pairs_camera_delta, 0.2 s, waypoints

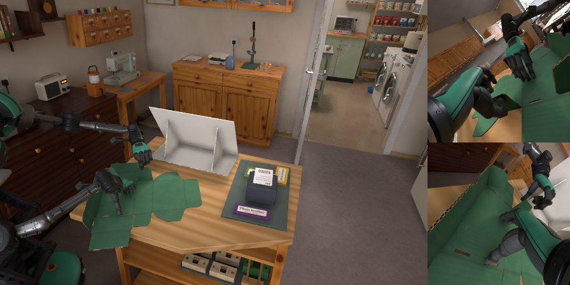R -365 238 1129, 7 85 53, -8 -53 85, 96, tips 15 -12 123, 21 106 124, 3 107 125, -13 107 122, -28 104 102. L -313 126 1236, 24 97 -6, -31 14 94, 24, tips 17 -21 105, 16 -77 107, 6 -43 75, -10 -40 66, -21 -39 59. Base. Camera 791, 3 -87 -49

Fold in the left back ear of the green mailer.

R: position x=+0 y=+23 z=+12 rotation rx=-1.2 ry=+0.0 rz=+1.8 grip=-8 thumb thumb_x=+10 thumb_y=+20 thumb_z=+5 index index_x=+0 index_y=+0 index_z=+0 middle middle_x=-3 middle_y=-5 middle_z=+3 ring ring_x=+0 ring_y=+0 ring_z=+0 | L: position x=+5 y=+5 z=+1 rotation rx=-0.5 ry=+0.1 rz=-0.2 grip=+3 thumb thumb_x=+0 thumb_y=+3 thumb_z=+0 index index_x=+0 index_y=-1 index_z=+0 middle middle_x=+0 middle_y=+0 middle_z=-1 ring ring_x=+0 ring_y=+0 ring_z=+0 little little_x=+1 little_y=+0 little_z=+0
